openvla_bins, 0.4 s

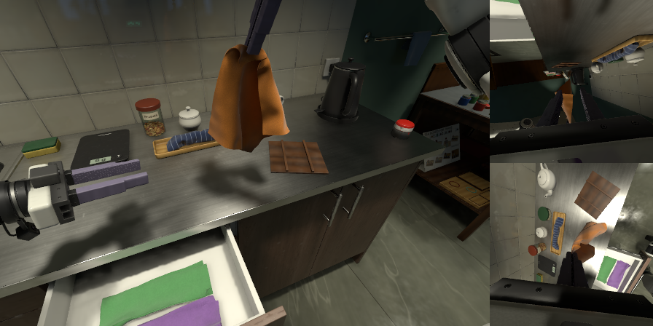R 16 -225 422, -29 51 81, 37 84 -39, 3. L -227 19 467, 79 -22 58, -60 -49 63, 44. Base. Head -22 38. Camera 1363, 0 -79 -62

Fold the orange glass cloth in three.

130 132 126 131 100 107 7 144 130 121 128 133 129 88 128 128 128 128 128
